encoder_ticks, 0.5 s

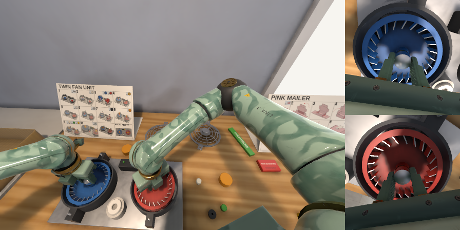R joints 92 13 -113 115 99 -83 113, 326 -20 875, 0 0 -100, 29 -96 0, 30. L joints 91 48 -109 111 101 -83 -114, 426 219 875, 0 0 -100, -40 -91 0, 31. Torso joints 342. Base. Camera 143 -28 1384, 70 -25 -67, -34 -94 0
3100,2201,761,3361,3175,1103,3329,30,3080,2589,811,3307,3201,1104,751,31,342,0,0,2048

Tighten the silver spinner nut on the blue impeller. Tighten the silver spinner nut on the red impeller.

3136,2182,725,3361,3175,1153,3922,0,3039,2599,861,3310,3192,1074,168,0,342,0,0,2048
